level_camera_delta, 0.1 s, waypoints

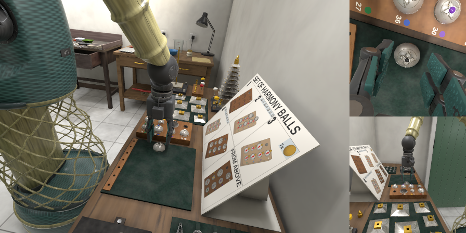R -20 367 474, 1 100 0, 99 -1 -15, 50. Camera 429, 4 52 85, 100 -8 0

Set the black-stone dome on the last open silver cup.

R499504498499501500500
